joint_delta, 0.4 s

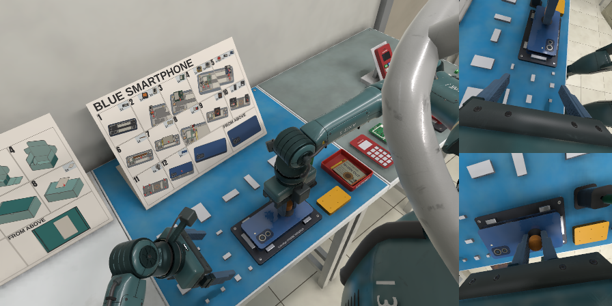R joints 59 52 -83 122 -115 85 -96, 349 -189 854, 0 0 -100, -25 -97 0, 23. L joints 46 31 -63 97 85 -69 -55, 403 9 867, -17 -62 -76, -97 26 0, 100. Torso joints 425. Base. Camera 151 191 1525, 46 -48 -75, -77 -64 -7

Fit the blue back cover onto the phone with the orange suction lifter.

R497500499496498496500477 B500500500
